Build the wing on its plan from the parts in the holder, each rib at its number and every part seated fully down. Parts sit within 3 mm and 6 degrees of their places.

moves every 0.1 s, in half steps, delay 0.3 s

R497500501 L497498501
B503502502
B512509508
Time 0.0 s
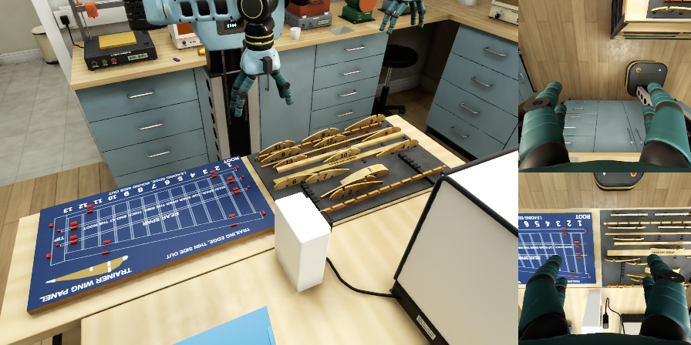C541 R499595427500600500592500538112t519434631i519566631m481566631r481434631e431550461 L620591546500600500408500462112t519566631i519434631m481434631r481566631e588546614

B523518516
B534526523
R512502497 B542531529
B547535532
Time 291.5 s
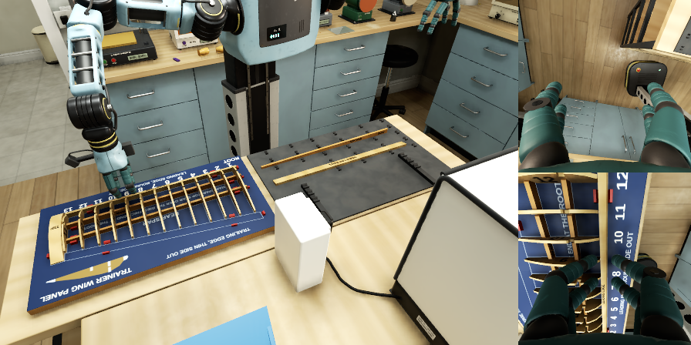C541 R412637400501600502462499592018t518483631i519517631m481518631r481483631e401548467 L650591544500600500417500444112t519566631i519434631m481434631r481566631e605546605

R564494527t500499501i500501501m500501501r500499501
R587498537i500501501m500501501
R606500544
R618500548
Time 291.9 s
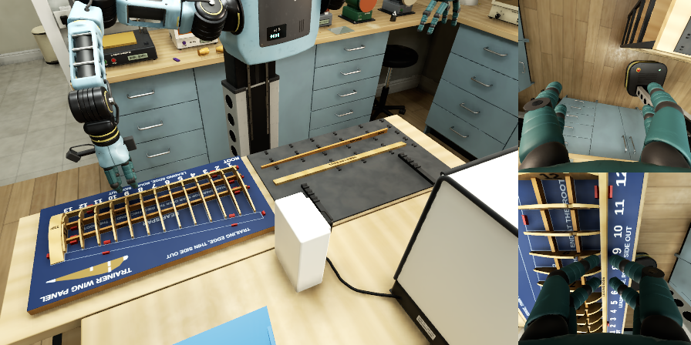C541 R415634401501600501461499592012t518486631i519514630m481514630r481486630e400547468 L650591544500600500417500444112t519566631i519434631m481434631r481566631e605546605

R624500549
R625500552e504514478
R625500550e503524472
R625498550
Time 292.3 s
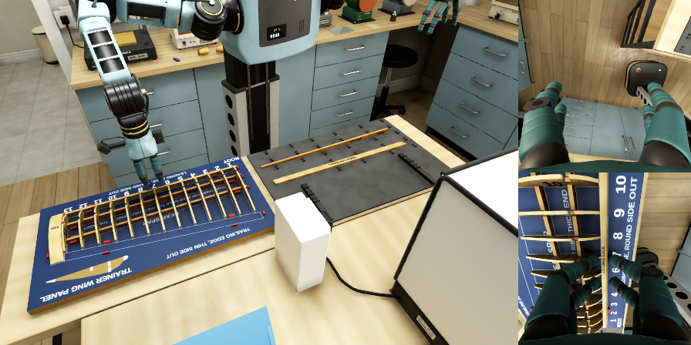C541 R434634409501600501462499592013t518485631i519514631m481515631r481485631e401545468 L650591544500600500417500444112t519566631i519434631m481434631r481566631e605546605

R625500552500500500500
R625500552
R623500551
R624498549
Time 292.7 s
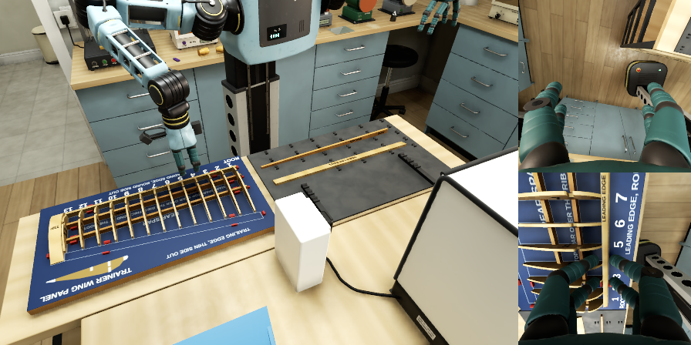C541 R453634416501600501462499592013t518485631i519514631m481515631r481485631e401548464 L650591544500600500417500444112t519566631i519434631m481434631r481566631e605546605

R624500549
R624500549
R623500551498500498500
R623498551
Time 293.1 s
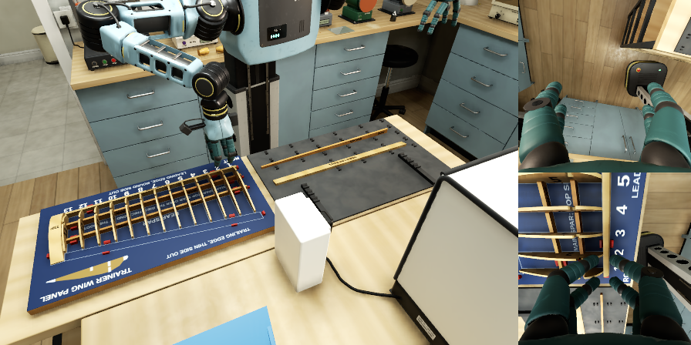C541 R474634425500600501461499592013t518485631i519514631m481515631r481485631e406558452 L650591544500600500417500444112t519566631i519434631m481434631r481566631e605546605

R623498551e613588432
R625498552e628576438
R625500552e638568450
R625500552
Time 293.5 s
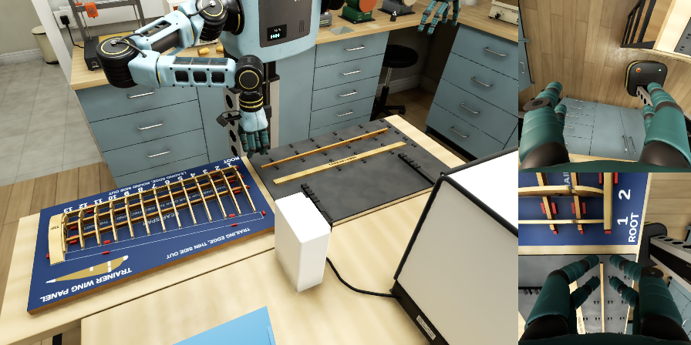C541 R496634433500600501462500592013t518485631i519514631m481515631r481485631e419575438 L650591544500600500417500444112t519566631i519434631m481434631r481566631e605546605

R623498551
R623498551
R623498553e641508491
R623500551e638496499
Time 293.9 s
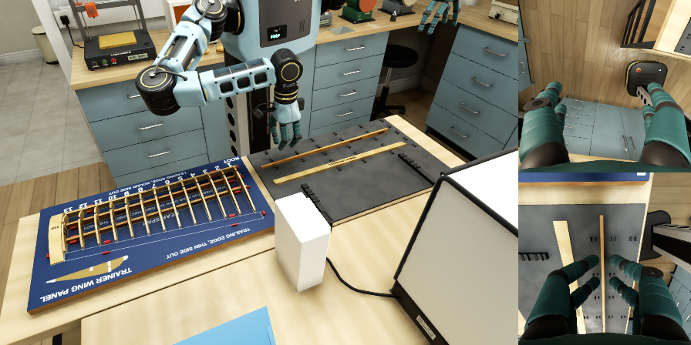C541 R520634442500600500462500592013t518485631i519514631m481515631r481485631e449590428 L650591544500600500417500444112t519566631i519434631m481434631r481566631e605546605

R621500551
R620498549
R614498548
R604498544500500498500
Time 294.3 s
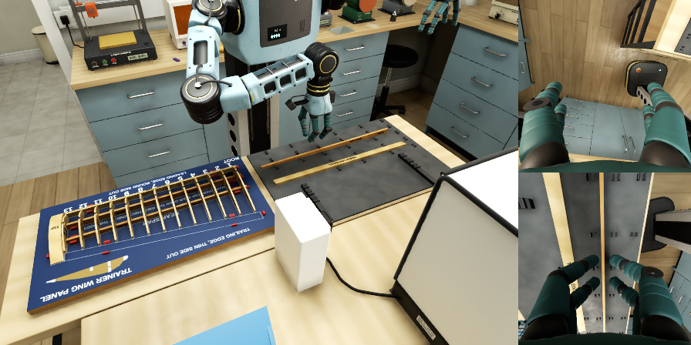C541 R539634450500600500462500592013t518485631i519514631m481515631r481485631e467591427 L650591544500600500417500444112t519566631i519434631m481434631r481566631e605546605

R589498537
R574500531
R559508524
R544518518
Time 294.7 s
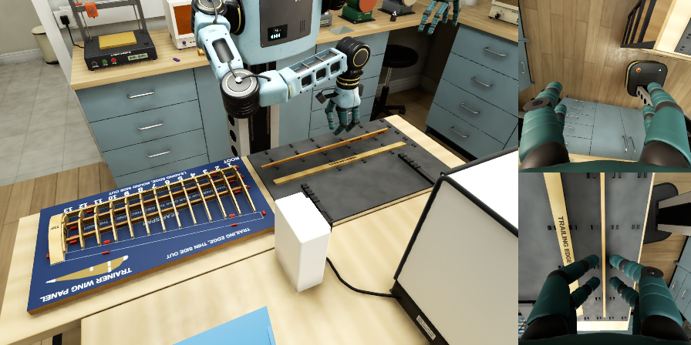C541 R559634458499600500462500592013t518485631i519514631m481515631r481485631e489591431 L650591544500600500417500444112t519566631i519434631m481434631r481566631e605546605

R531528511
R517534507
R508532503
R502528502
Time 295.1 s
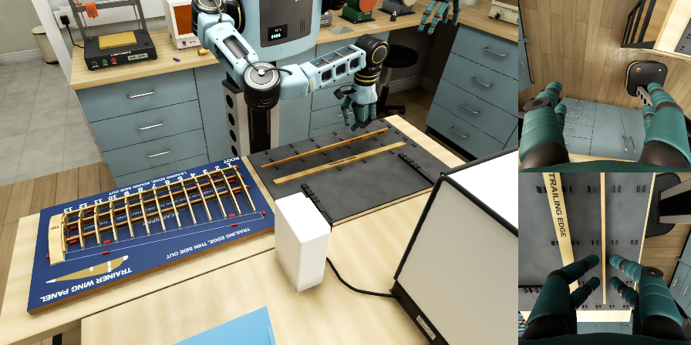C541 R571635463499600500462500592013t518485631i519514631m481515631r481485631e500590437 L650591544500600500417500444112t519566631i519434631m481434631r481566631e605546605

R500520502
R498514502
hold
hold
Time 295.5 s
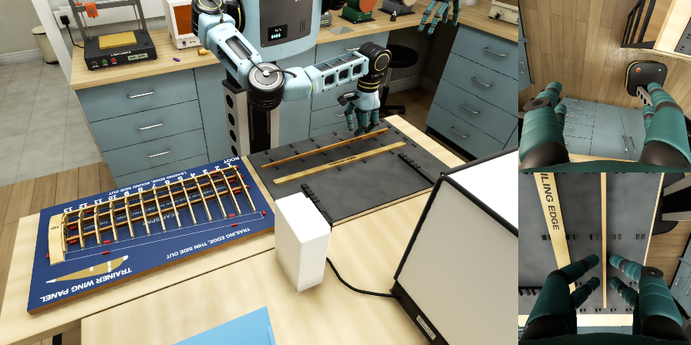C541 R574640464500600500462500592013t518485631i519514631m481515631r481485631e501591439 L650591544500600500417500444112t519566631i519434631m481434631r481566631e605546605

hold
R496498499
hold
hold
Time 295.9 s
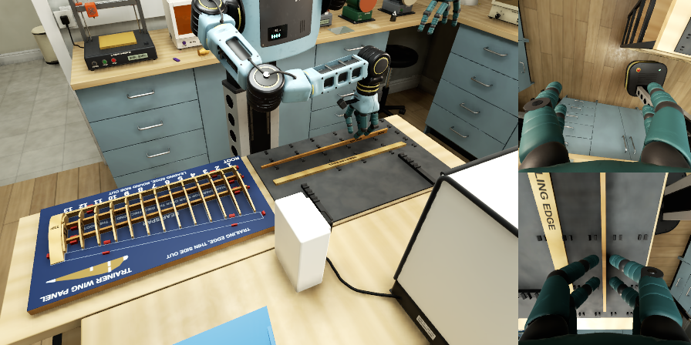C541 R574642464500600500462500592013t518485631i519514631m481515631r481485631e501592439 L650591544500600500417500444112t519566631i519434631m481434631r481566631e605546605

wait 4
R496498499
hold
hold
hold
R496508501500498500500
R496516501
R496524499
R496526499
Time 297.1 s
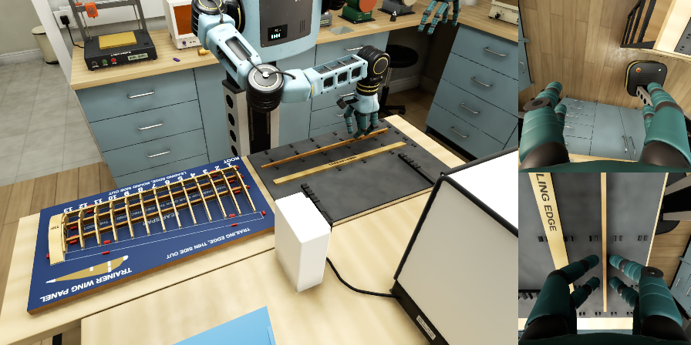C541 R573642464500600500461500592013t518485631i519514631m481515631r481485631e501592439 L650591544500600500417500444112t519566631i519434631m481434631r481566631e605546605

R496522499
R498518502
R498512502
hold
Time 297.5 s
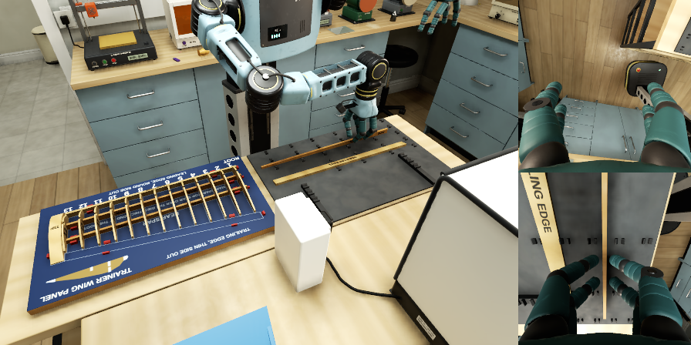C541 R573646463500600500461500592013t518485631i519514631m481515631r481485631e500593439 L650591544500600500417500444112t519566631i519434631m481434631r481566631e605546605

hold
hold
Rt500505500i500495500m500495500r500505500
hold
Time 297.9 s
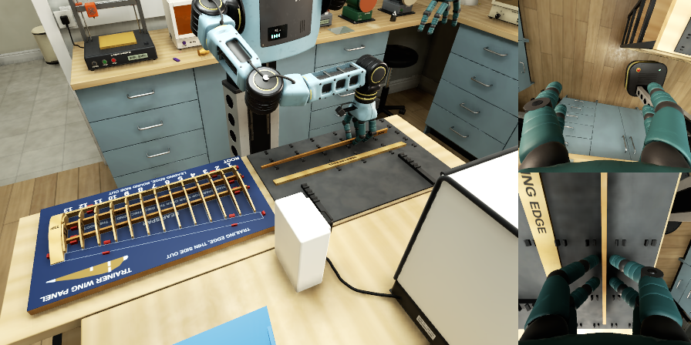C541 R573648464500600500461500592013t518485631i519514631m481515631r481485631e500594440 L650591544500600500417500444112t519566631i519434631m481434631r481566631e605546605

Rt500506500i500495500m500495500r500506500
Rt500506500i500495500m500495500r500506500
Rt500506500i500495500m500495500r500506500
R498500502500500500500t500505499i500499499m500499499r500502499
Rt500506497i500491496m500491496r500509496
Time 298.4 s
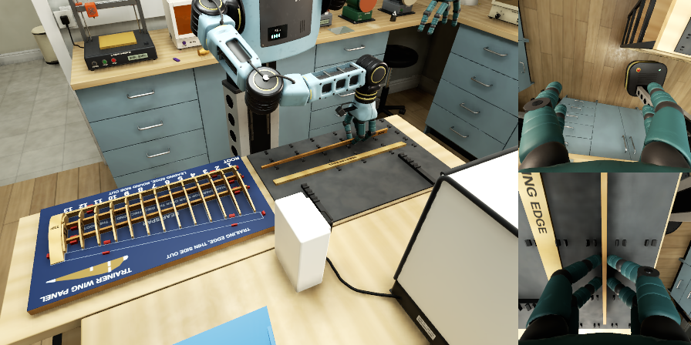C541 R573648463500600500461500592005t518489632i519510631m481510631r481490632e500594440 L650591544500600500417500444112t519566631i519434631m481434631r481566631e605546605

Rt500510494i500484491m500484491r500516491
Rt500513493i500479489m500479489r500520489
hold
Rt500512494
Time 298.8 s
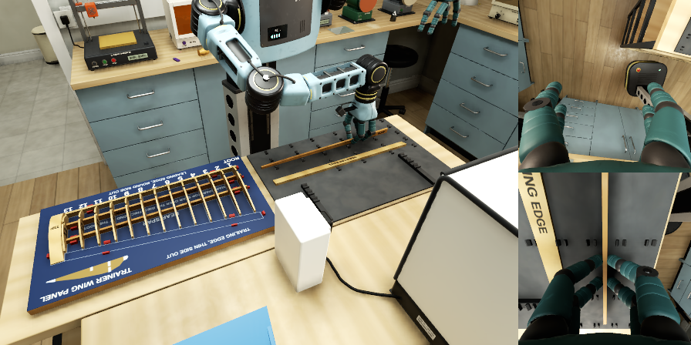C541 R573648463500600500461500592002t518492632i519510631m481509631r481491632e500594440 L650591544500600500417500444112t519566631i519434631m481434631r481566631e605546605

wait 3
R496494499
R496486499
R496472499
R498458502
R488448498
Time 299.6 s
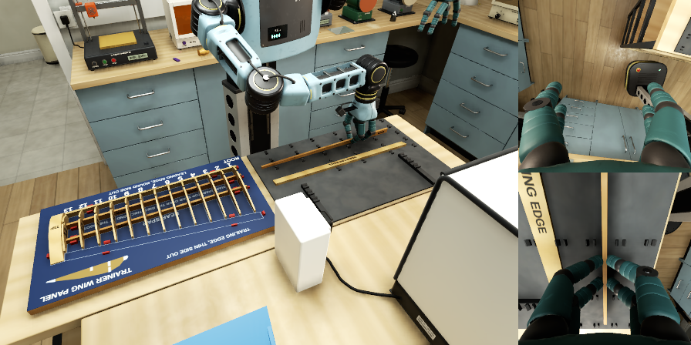C541 R573648463500600500461500592000t518492631i519509631m481509631r481492631e500594440 L650591544500600500417500444112t519566631i519434631m481434631r481566631e605546605

R469440489
R445440475
R419446462
R401458451e414476447
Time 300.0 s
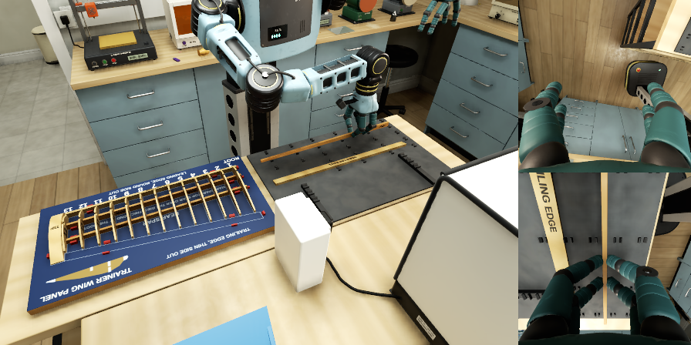C541 R573641463500600500461500592000t518492631i519509631m481509631r481492631e500592439 L650591544500600500417500444112t519566631i519434631m481434631r481566631e605546605

R386476444e393476447
R378490441e382480456
R374498442
R372500442
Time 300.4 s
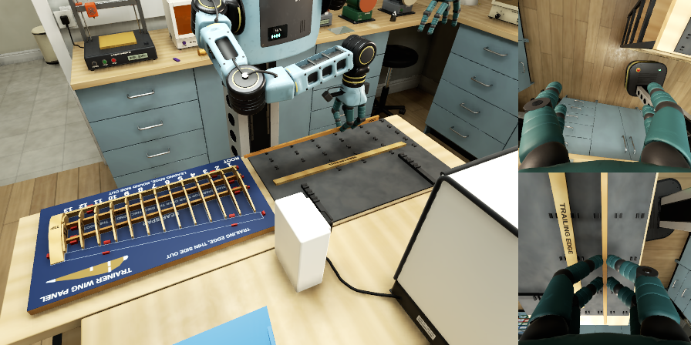C541 R559632457501600500461501592000t518492631i519509631m481509631r481492631e490589431 L650591544499600500417500444112t519566631i519434631m481434631r481566631e605546605

R372500442
R372500440
R374500440
R372500440
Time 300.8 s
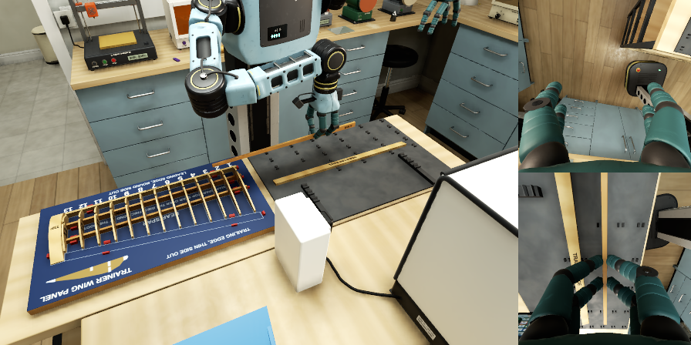C541 R539631446501600500461500592000t518492631i519509631m481509631r481492631e468586425 L650591544499600500417500444112t519566631i519434631m481434631r481566631e605546605

R372500440
R372500440
R374500440
R374500442
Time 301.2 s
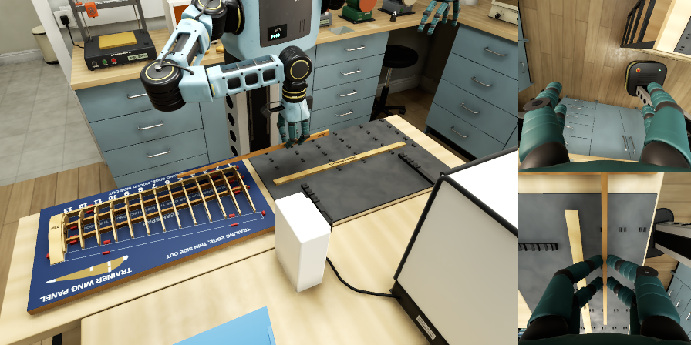C541 R517631436501600500461500592000t518492631i519509631m481509631r481492631e444582426 L650591544499600500417500444112t519566631i519434631m481434631r481566631e605546605

R374500440
R374500442
R376498441
R380498443
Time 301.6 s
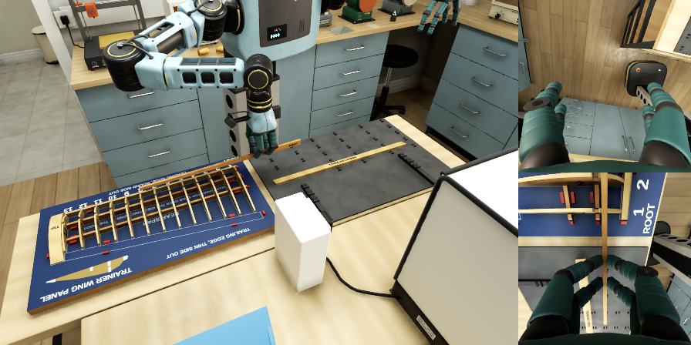C541 R496632426501600500461500592000t518492631i519509631m481509631r481492631e422573435 L650591544500600500417500444112t519566631i519434631m481434631r481566631e605546605

R387498446
R400500455t500511495
R415500461
R430498468
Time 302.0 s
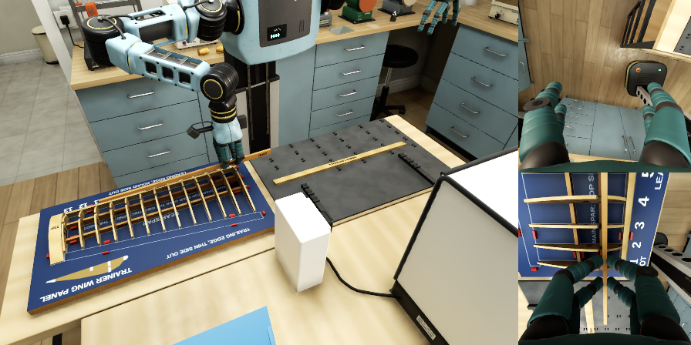C541 R475632416501600501461500592000t518492631i519509631m481509631r481492631e409563448 L650591544500600500417500444112t519566631i519434631m481434631r481566631e605546605

R445498475
R458502483
R473512489498500502500
R483514493
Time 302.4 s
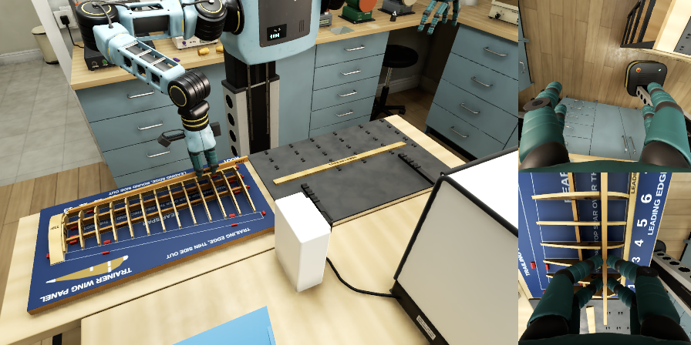C541 R461632409501600501461500592000t518492631i519509631m481509631r481492631e404557455 L650591544500600500417500444112t519566631i519434631m481434631r481566631e605546605

R492514499
hold
hold
hold
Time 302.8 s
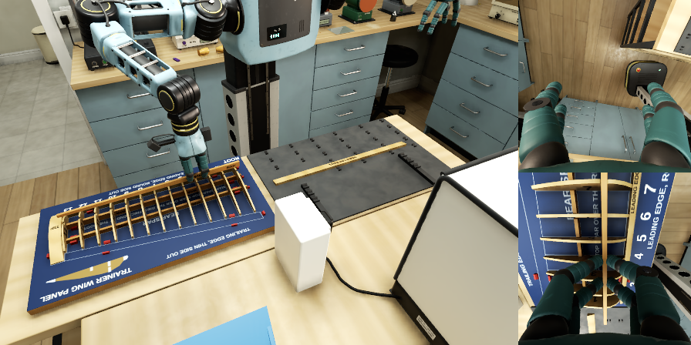C541 R457633406500600500461500592000t518492631i519509631m481509631r481492631e403556457 L650591544500600500417500444112t519566631i519434631m481434631r481566631e605546605

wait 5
R500500502
hold
hold
R500502502500502500500
R502506502
R502510500
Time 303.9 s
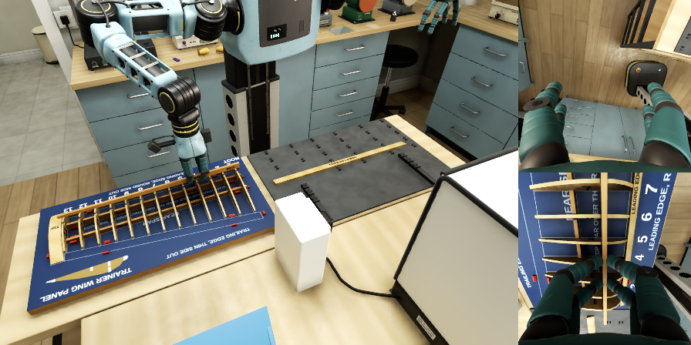C541 R457634407500600500461500592000t518492631i519509631m481509631r481492631e403556457 L650591544500600500417500444112t519566631i519434631m481434631r481566631e605546605

R502512500
R500514502
R500514502
R498514502
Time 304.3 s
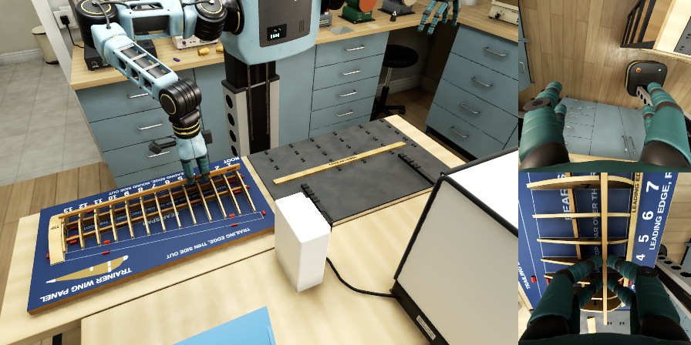C541 R457635407500600500461500592000t518492631i519509631m481509631r481492631e404556456 L650591544500600500417500444112t519566631i519434631m481434631r481566631e605546605

R498514502
R498514502
R500512502
R500510502
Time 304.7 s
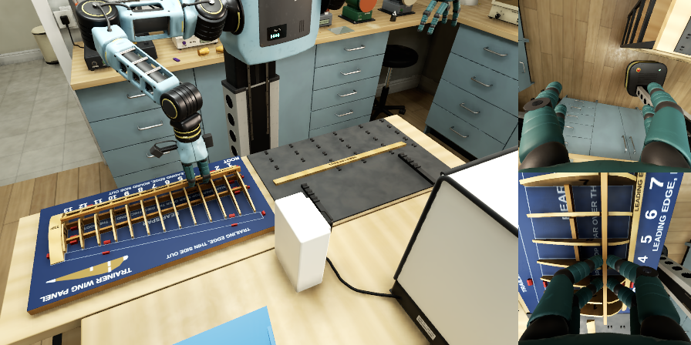C541 R457638407500600500461500592000t518492631i519509631m481509631r481492631e404557455 L650591544500600500417500444112t519566631i519434631m481434631r481566631e605546605

hold
hold
hold
R498500500
